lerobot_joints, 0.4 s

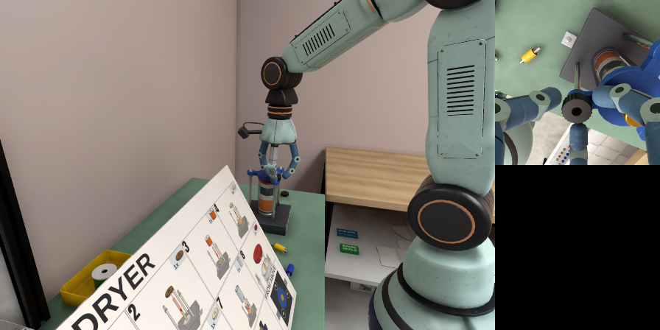R joints 25 -5 119 5 58 64, 309 -143 170, -1 0 -100, -3 -100 0, 34, tips 0 -25 146, 22 11 146, -21 14 147. Torso joints 223. Base. Camera 203 543 448, 24 -91 -35, -96 -27 3
{"j1.pos": 25.4, "j2.pos": -5.0, "j3.pos": 118.9, "j4.pos": 5.1, "j5.pos": 57.7, "j6.pos": 64.0, "grip.pos": 24, "thumb_x.pos": 0.0, "thumb_y.pos": -24.9, "thumb_z.pos": 146.2, "index_x.pos": 22.1, "index_y.pos": 11.3, "index_z.pos": 146.3, "middle_x.pos": -21.4, "middle_y.pos": 13.8, "middle_z.pos": 146.8, "t1.pos": 223.0, "forward.pos": 0.0, "left.pos": 0.0, "turn_left.pos": 0.0}

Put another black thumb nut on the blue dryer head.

{"j1.pos": 25.5, "j2.pos": -5.9, "j3.pos": 117.7, "j4.pos": 5.0, "j5.pos": 59.7, "j6.pos": 64.0, "grip.pos": 24, "thumb_x.pos": 0.0, "thumb_y.pos": -25.3, "thumb_z.pos": 146.1, "index_x.pos": 22.1, "index_y.pos": 12.3, "index_z.pos": 146.4, "middle_x.pos": -22.4, "middle_y.pos": 13.3, "middle_z.pos": 147.0, "t1.pos": 223.0, "forward.pos": -0.1, "left.pos": -0.2, "turn_left.pos": 0.0}
